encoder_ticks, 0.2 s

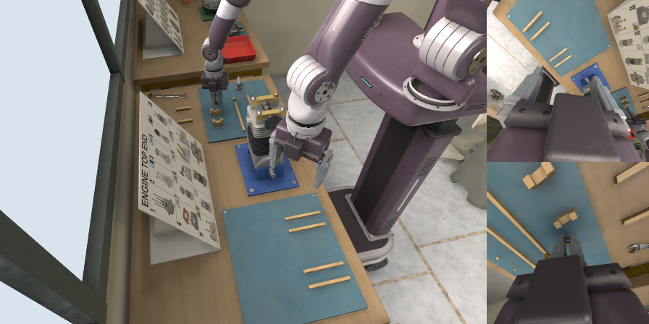R joints 18 70 25 57 0 28 -90, 499 -335 37, 0 0 -100, 95 -32 0, 12. L joints 13 13 32 103 0 31 31, 398 267 283, 0 0 -100, 70 -72 0, 94. Torso joints 824. Base. Camera 587 657 787, -12 -65 -75, -98 21 -2
2258,2843,2335,2698,2048,2362,1027,12,2199,2201,2414,3222,2049,2400,2398,94,824,0,0,2048

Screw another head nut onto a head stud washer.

2234,2751,2364,2774,2048,2351,982,8,2199,2200,2414,3223,2050,2400,2397,94,824,0,0,2048
